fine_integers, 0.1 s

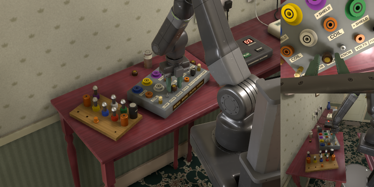R 418 98 873, 0 0 -100, 15 -99 0, 36. Camera -954 607 2025, 75 -20 -63, -28 -96 -3
41758,9753,87302,-31303,-2440,-57,3622

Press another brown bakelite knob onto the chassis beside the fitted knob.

41975,9760,88747,-31319,-2428,-52,3923
